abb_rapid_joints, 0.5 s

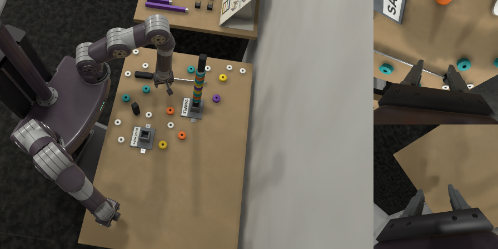R joints 21 25 24 108 0 23 -21, 387 -313 162, 0 0 -100, 0 100 0, 60. L joints 30 56 -2 130 77 -12 18, 294 375 63, -12 18 -98, -82 -57 0, 60. Torso joints 676. Base. Camera 682 -371 1568, -12 36 -93, 92 40 4
T_ROB_R: MoveAbsJ [20.8,25.0,24.0,107.6,0.0,23.5,-20.8], vmax, fine, tool0;
T_ROB_R: g_MoveTo 60.0;
T_ROB_L: MoveAbsJ [29.6,55.9,-2.5,130.2,77.4,-12.4,18.0], vmax, fine, tool0;
T_ROB_L: g_MoveTo 60.0;
Set_torso [675.7];
Set_base [0.0,0.0,0.0];

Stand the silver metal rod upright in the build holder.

T_ROB_R: MoveAbsJ [20.8,25.0,24.0,107.6,-0.1,23.5,-20.7], vmax, fine, tool0;
T_ROB_L: MoveAbsJ [34.9,58.7,-5.5,130.8,99.8,-15.6,10.6], vmax, fine, tool0;
Set_base [-0.1,0.0,0.0];
